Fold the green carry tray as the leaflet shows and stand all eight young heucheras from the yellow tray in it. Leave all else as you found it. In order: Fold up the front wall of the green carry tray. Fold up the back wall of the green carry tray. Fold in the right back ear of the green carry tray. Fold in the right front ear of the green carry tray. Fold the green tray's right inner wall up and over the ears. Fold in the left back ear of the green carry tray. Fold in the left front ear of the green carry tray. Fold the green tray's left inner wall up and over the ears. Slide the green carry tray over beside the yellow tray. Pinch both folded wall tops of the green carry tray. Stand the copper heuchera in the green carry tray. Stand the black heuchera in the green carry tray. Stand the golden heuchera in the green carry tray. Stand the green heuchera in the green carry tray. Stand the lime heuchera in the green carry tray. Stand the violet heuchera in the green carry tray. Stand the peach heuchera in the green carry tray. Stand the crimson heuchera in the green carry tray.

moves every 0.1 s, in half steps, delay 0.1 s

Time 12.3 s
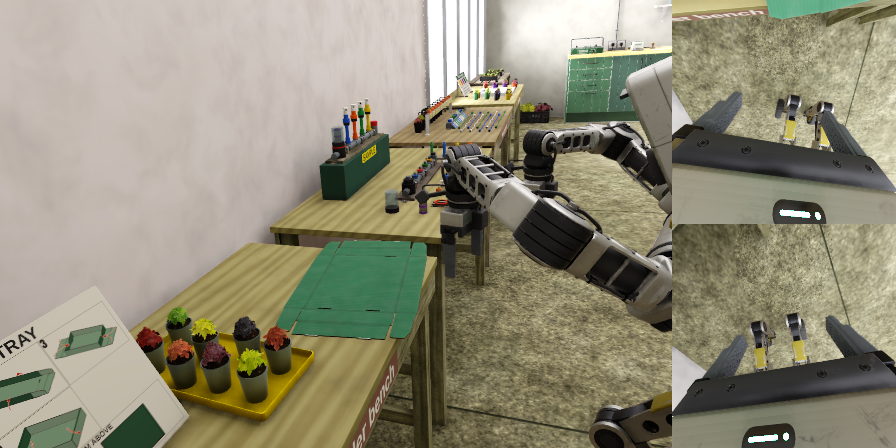C520 R620621557500600500564500577110e684577589 L559611492500600500564500577110e573568422

hold
R500496500 L500496500
R500486500e500484500 L500486500e500484500
R500470500e500468500 L500470500e500468500
R500458500e500460500 L500458500e500460500
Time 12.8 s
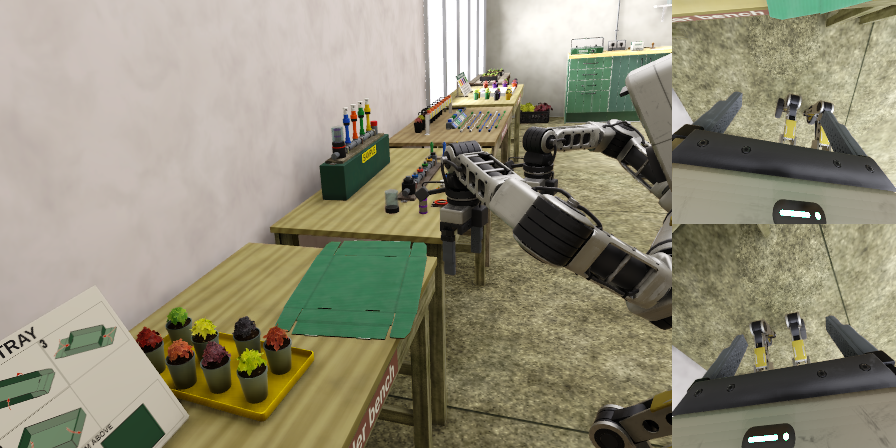C520 R620618557500600500564500577110e684576589 L559609492500600500564500577110e573566422

R500450500e499458498 L500450500e501458502
R500450500e499456498 L500450500e501458502
R500458500e500458500 L500458500e500458500
R500460500e500458500 L500460500e500458500
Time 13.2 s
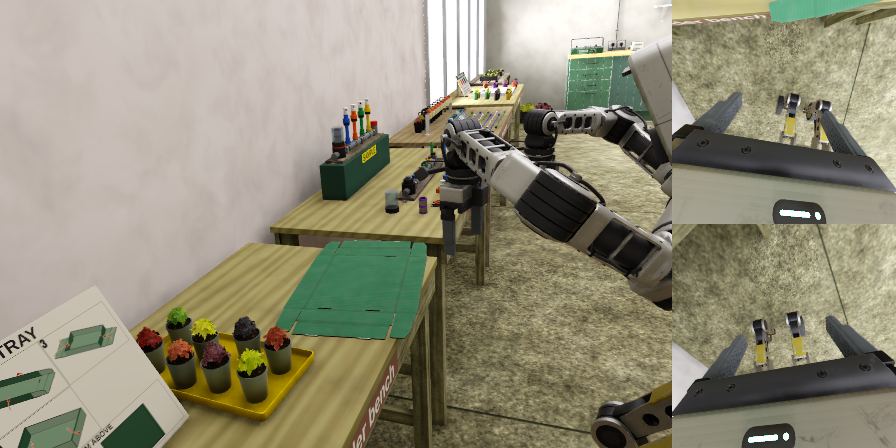C520 R620607557500600500564500577110e684564589 L559597492500600500564500577110e573555423

R500460500e500460500 L500460500e500460500
R500462500e500462500 L500462500e500462500
R500464500e500462500 L500462500e500462500
R500462500e500462500 L500462500e500460500
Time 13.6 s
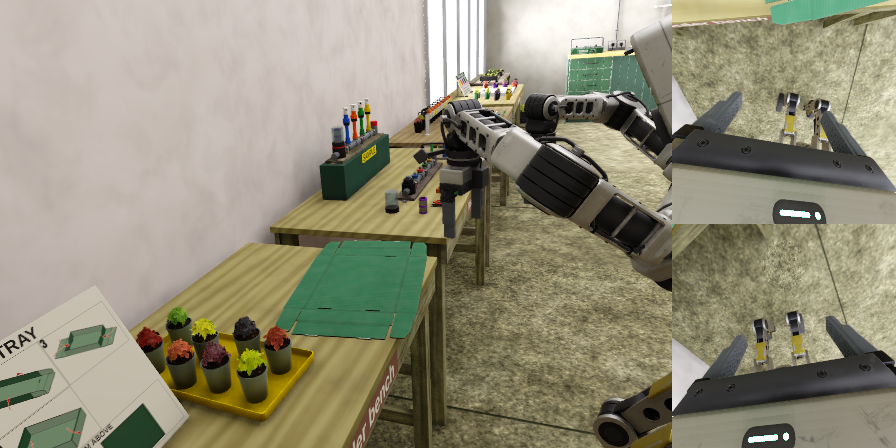C520 R620599557500600500564500577110e684557589 L559589492500600500564500577110e573548423

R500462500e500462500 L500462500e500460500
R500468500e501464502 L500468500e499462498
R500478500e501470502 L500478500e498468499
hold
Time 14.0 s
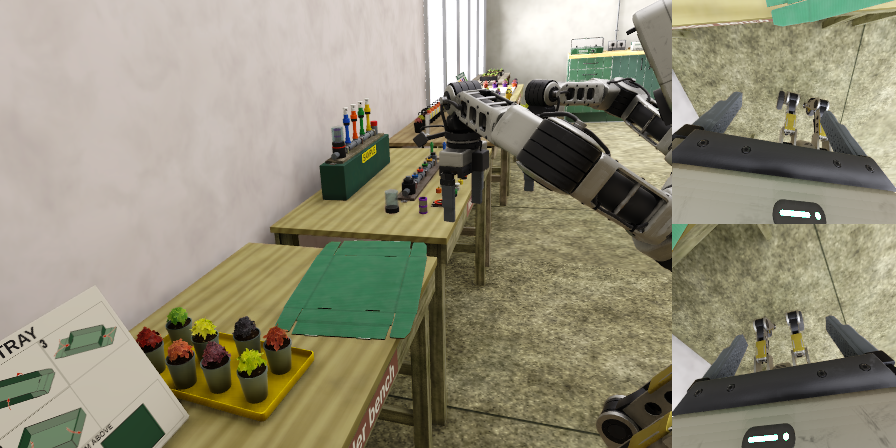C520 R620591557500600500564500577110e684549589 L559581492500600500564500577110e573539423

hold
hold
hold
hold
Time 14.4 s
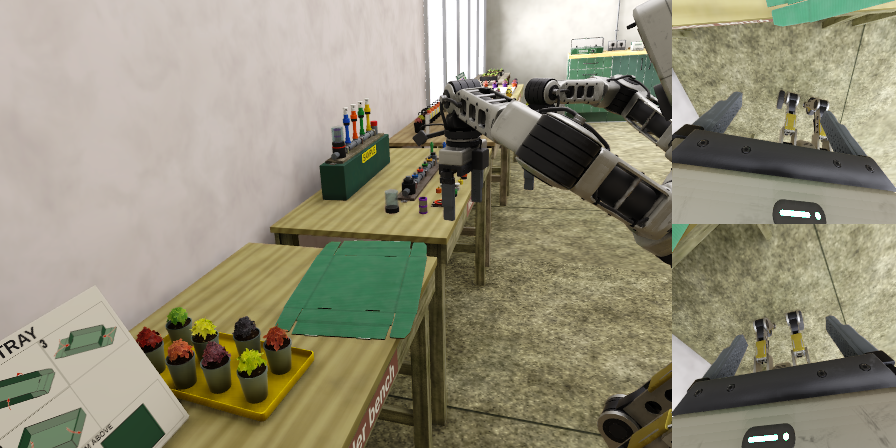C520 R620591557500600500564500577110e684547589 L559581492500600500564500577110e573537422

B501500501
B507500505
B517500511
B529500519
B540501526
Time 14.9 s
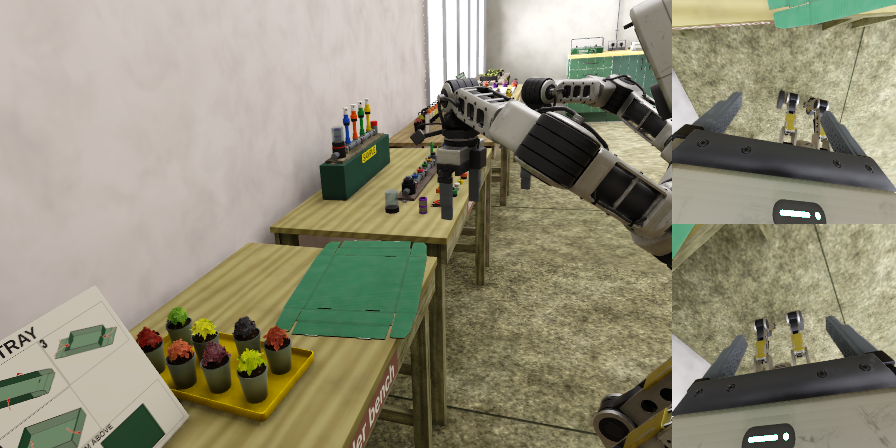C520 R617591558500600500562500578110e680547591 L556581492500600500563500578110e571537423

B549502532
L498500499 B556502536
B560502539
R498500501 B563502542
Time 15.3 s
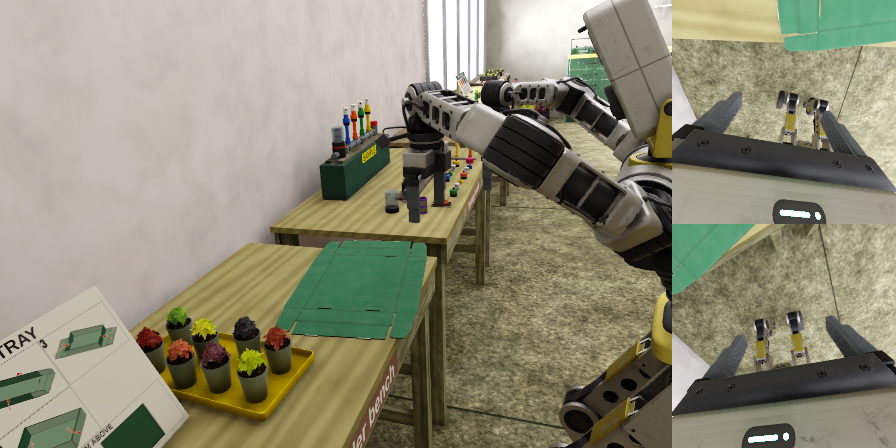C520 R592591564500600500555500584110e652547603 L538581493500600500555500584110e560537425

B564503542
B562503541
B558502538
B552501535
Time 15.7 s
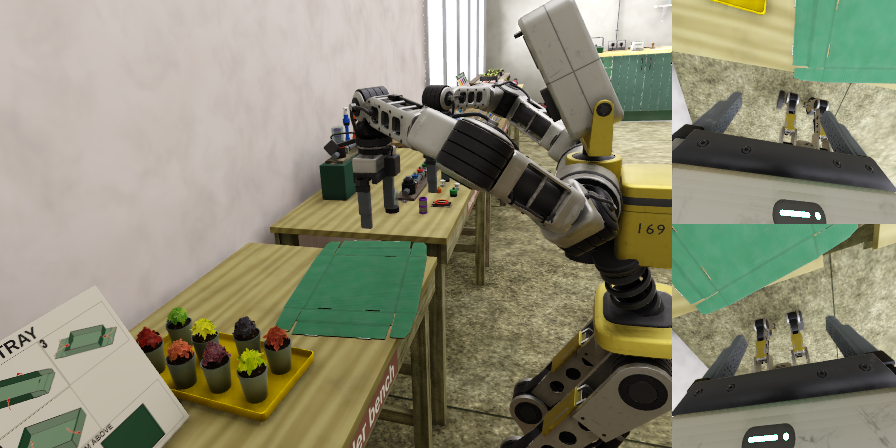C520 R558591569500600500544500590110e612547615 L513581492500600500544500590110e544537427

B544501530
L502500499 B535501523
B525501516
L502498501 B513500509
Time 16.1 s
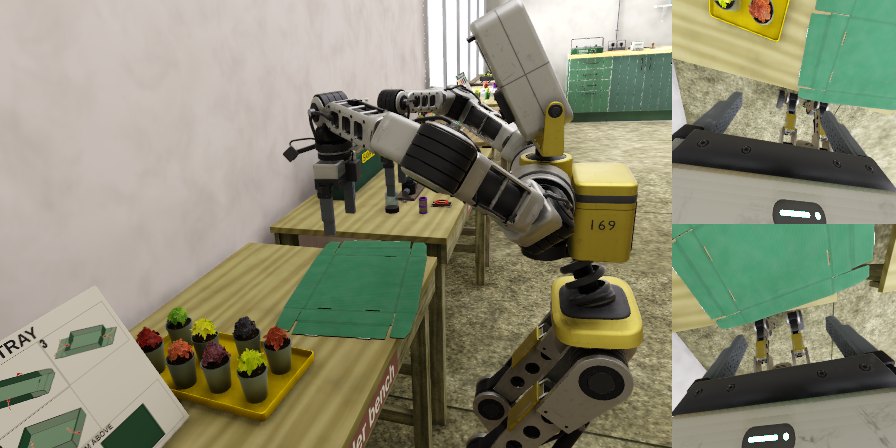C520 R533591570500600500535500594110e583547621 L496581488500600500535500594110e533537427

hold
hold
hold
hold
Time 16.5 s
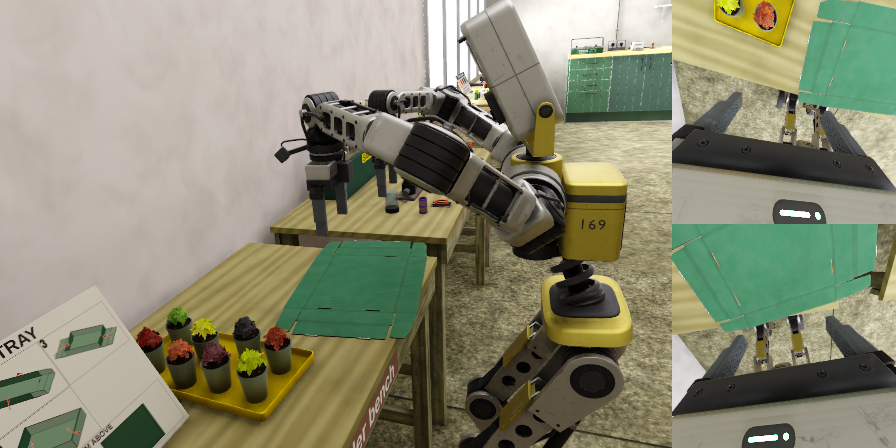C520 R530591570500600500533500594110e578547622 L494581488500600500534500594110e531537427

hold
hold
R488516501500514500500 L508512508500500500460
R473532501500530500500 L515524517500498500460
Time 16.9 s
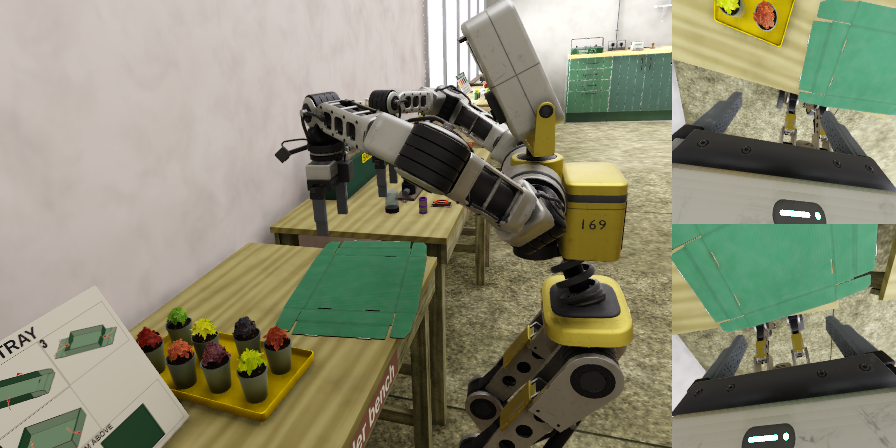C520 R529591570500600500535500594110e578547622 L494581488500600500533500594109e531537427

R469538500500536500500 L518532522500498500460
R469536500500536500500 L521536523500498500460
R471536500500534500500 L523540525500498500460
R471536502500534500500 L526540526500498500470
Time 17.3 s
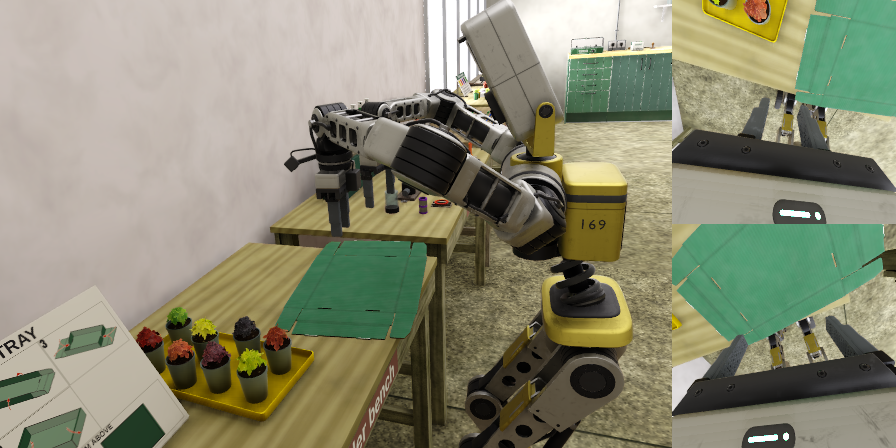C520 R522599570500600500559500581110e573550620 L498588493500600500532500595017e529538428

R471536500501534502500 L526540526500498500500
R469534500501534502500 L524540527500498500500e494496514
R469536500500534500500 L524540527500496500500
R471536502500534500500e484506486 L524538527
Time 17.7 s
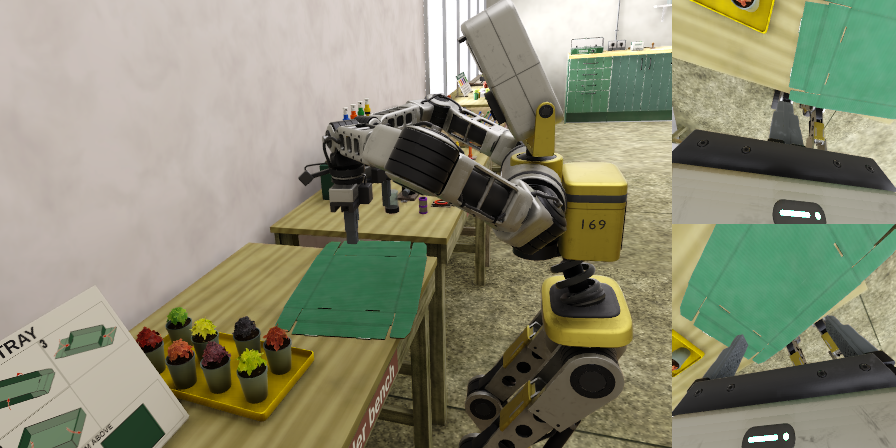C520 R516607570500600500578500563110e569552617 L504598499500600500530500595000e527538432

R471536502500536500500 L523538525502498499500
R471534500501536502500 L523538525502498499500
R471536500501534502500 L524540527500498500500
R469536502500534500500 L526540526500498500500
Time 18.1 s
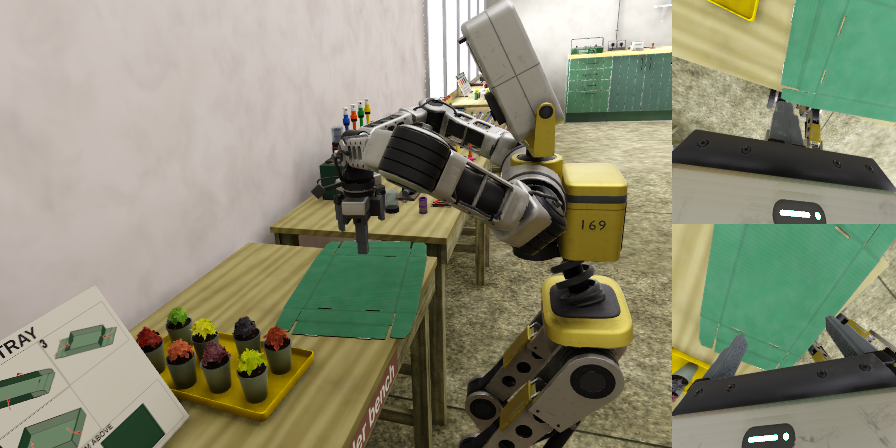C520 R510614570500600500591500542110e566554615 L509605504500600500529500596000e526539435

R469536502500534500500 L524540527500498500500e490496530
R471536500500534500500 L524540527500498500500e488496532
R471536500500534500500 L526538526500498500500e486500533
R469536502501534502500 L524538527502498499500e488502532
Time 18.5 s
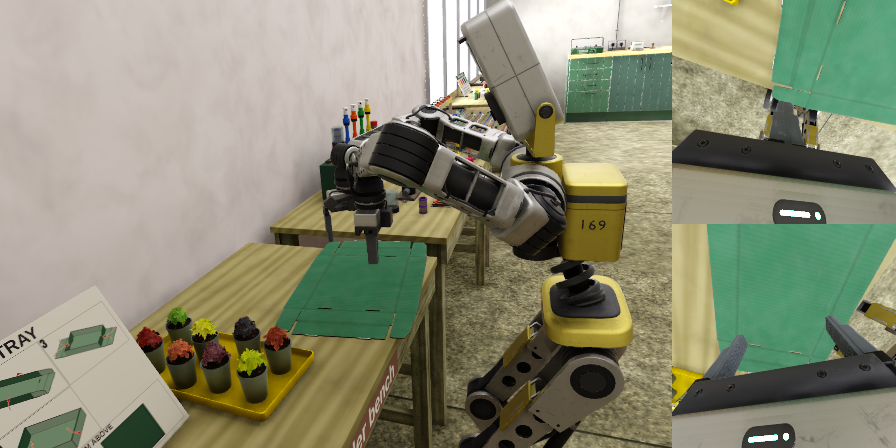C520 R504622570501600500599499517110e562558611 L514614510500600500527501596000e523538442

R471536502501534502500 L521536523502496499500
R471534500498534501500 L520532521
R471534500500534500500 L517526518
R473532501501530502500 L511520511
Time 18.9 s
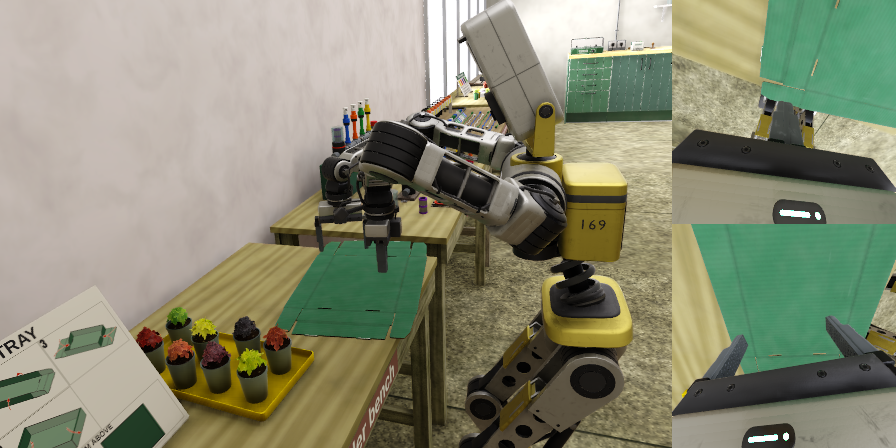C520 R496631570501600500599499486110e556564606 L520623516500600500525500597000e520539450

R484518500501518502500 L505510505
R496506499
hold
hold
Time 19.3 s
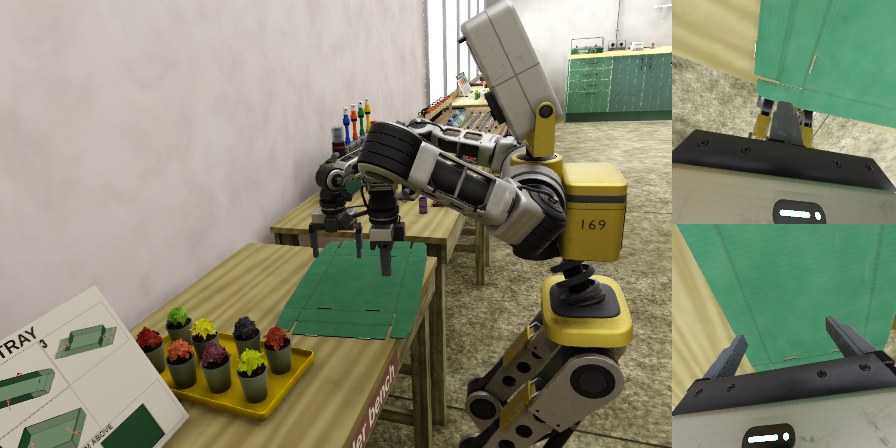C520 R493635570500600500597500475110e555565604 L521625517500600500525500597000e519540451

R505530503 L516512514501502502500
R509562502 L533526528502504506500
R511576503 L544536538503504510500
R511574501500502500500 L548538541505506509500
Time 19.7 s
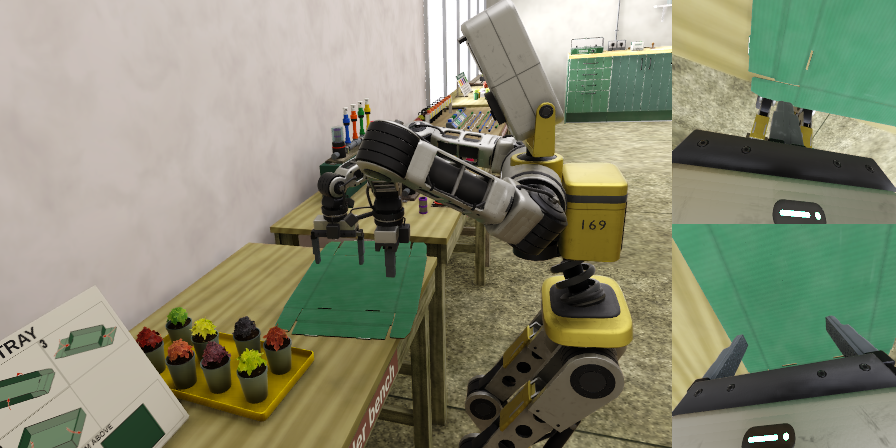C520 R494642571500600500597500475110e555568605 L524628520498600501526500596000e519539456

R508562500 L552538540505506509500e507492579
R504548499 L552538540503506510500
R502536501 L550538540503506512500
R502528501 L551540542505506511500
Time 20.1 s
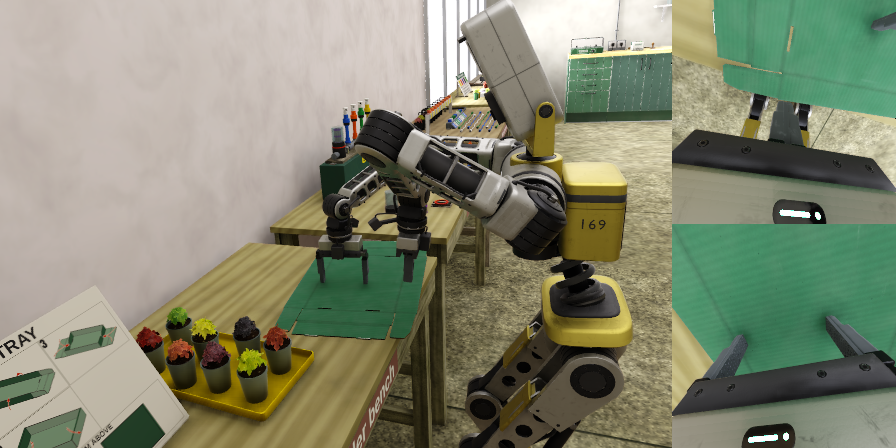C520 R496656571500600500597500475110e554575605 L535636529490599503531500595000e520538474

R510524497500504500500 L551540542505506509500
R519524495500510500500 L549540543505506509500
R526524491500514500500e504496507 L547538541505506509500
R530524490500516500500 L547536537504506507500e525532570
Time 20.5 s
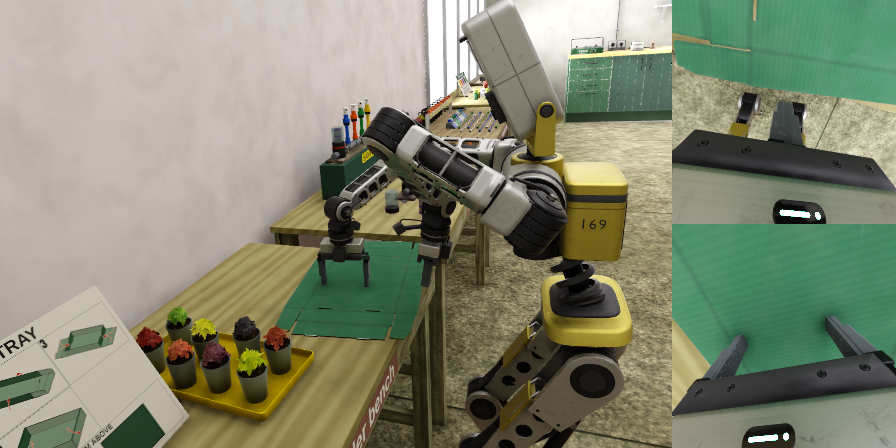C520 R497656570500600500596500472109e554576606 L547645538482598507535500594000e525541494

R531524492500516500500 L538530531502506508500e512542553
R527524493500514500500 L528522526502504506500e501546535
R519524495500510500500 L514510515e495528514
hold
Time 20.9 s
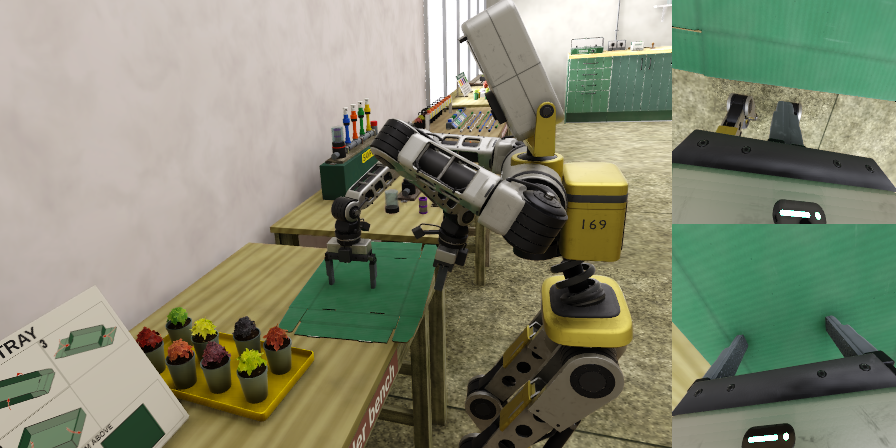C520 R502656568500600500593500463109e556573607 L556652546476597510539500592000e528551507

L498500501
hold
L498504501500500500500
R506530500 L494520508502496506500e497528513
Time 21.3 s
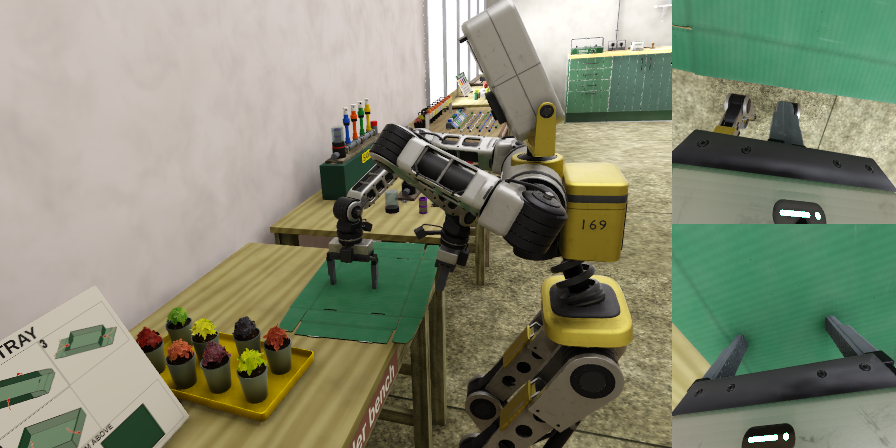C520 R502656568500600499592500462110e556573608 L556653546476597510539500592000e528551507

R506534500 L488540518505492509500e493552521
R506536500 L485548523505490509500e496562524
L485544523505490509500e495562518
L482526517e490544503
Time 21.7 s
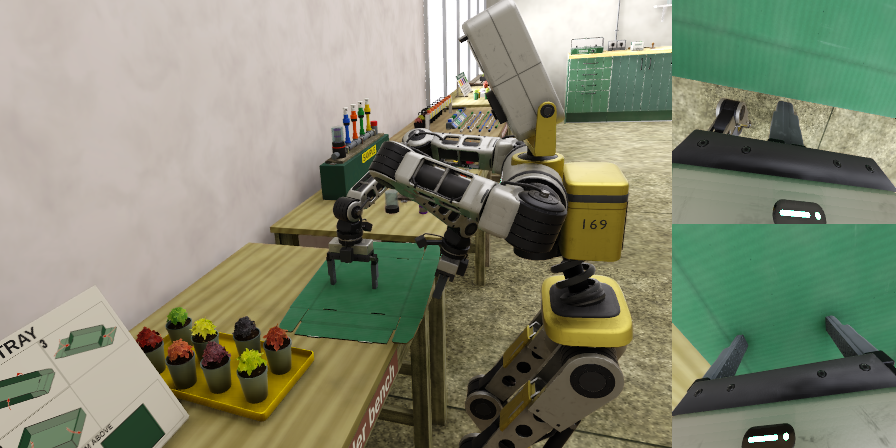C520 R502656568500600499592500462110e556573607 L554661549470595511533500594000e527560511

L480506510501498502500e484522488
L485488504e483512482
L493474504e479510477
L491466505e481506476
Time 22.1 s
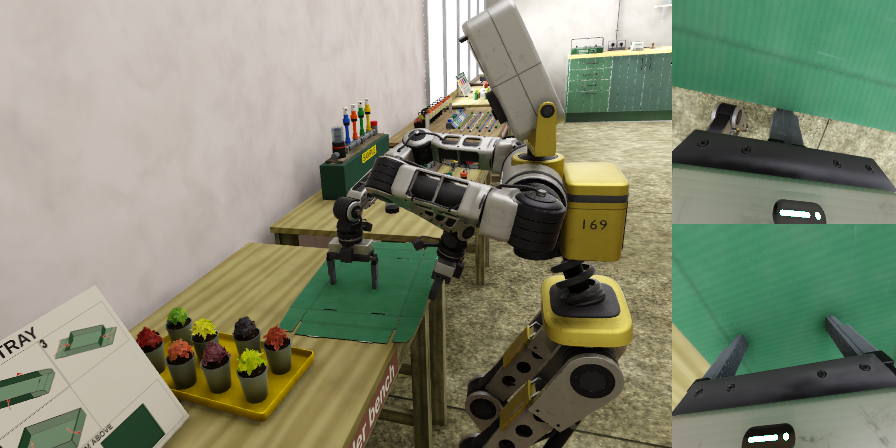C520 R502656568500600499592500462110e556573607 L552661551468594511531500595000e524567509

L489462505e486492479
L481456507
L474452509
L464456512
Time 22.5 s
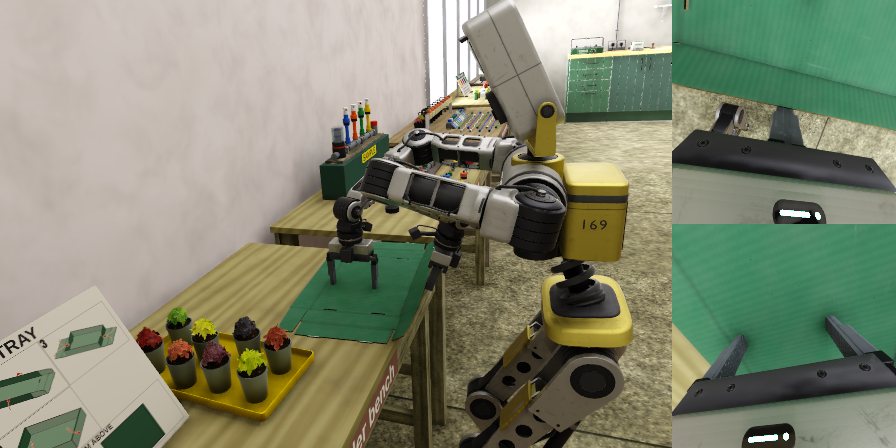C520 R502656568500600499592500462110e556573607 L550654552468594510532500595000e521567505

L455464517
L451474518
L451486518
L449498518
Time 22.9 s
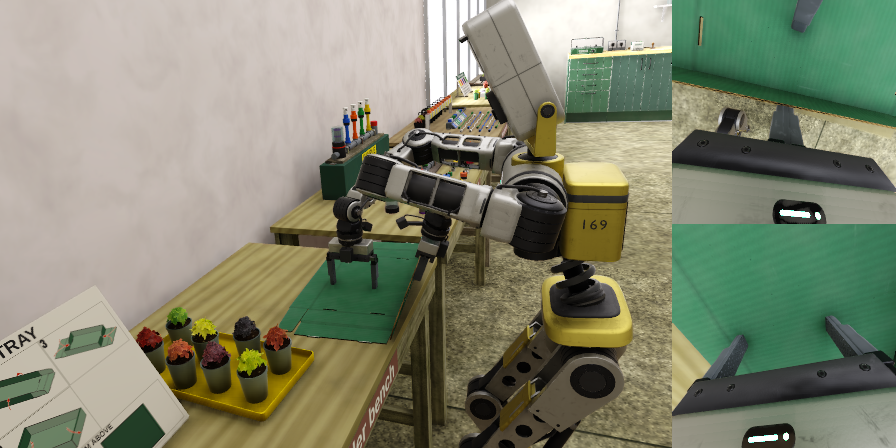C520 R502656568500600499592500462109e556573607 L542648554469594510532500595000e518563500

L448512516
L454526515499500496500e494512493
L462534513498500492500
L473542507498500492500
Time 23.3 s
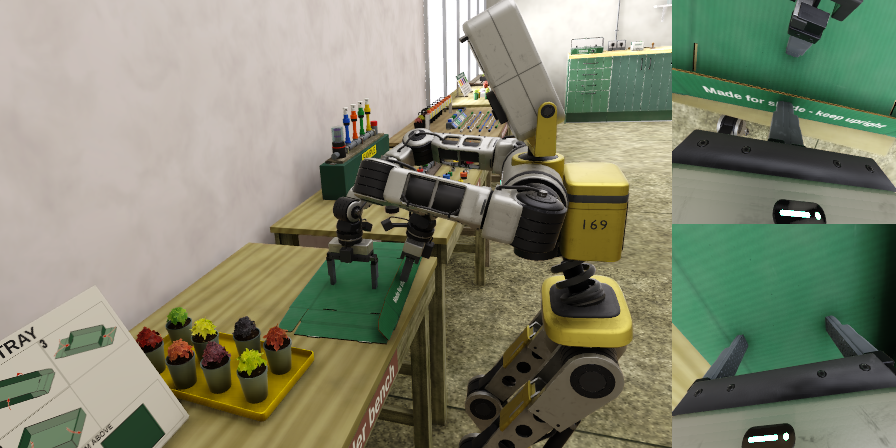C520 R502656568500600499592500462109e556573607 L534650557471595510532500595000e517564497

L481546505498500494500
L487544504
L490534503497498497500
L505506496497490490500
